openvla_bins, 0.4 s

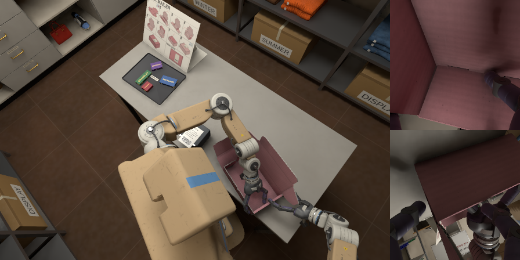R 361 290 991, -66 -27 71, -75 34 -57, 73, tips 0 -46 147, 0 43 150. L 279 344 1024, 23 89 40, 86 -38 34, 76, tips 0 46 146, 0 -47 147. Base. Camera 1125, -9 -40 -91

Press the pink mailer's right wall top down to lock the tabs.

135 139 119 105 153 193 150 128 128 128 128 133 128 128 128 128 128 128 128 180 128 129 128 128 127 128 128 128 128
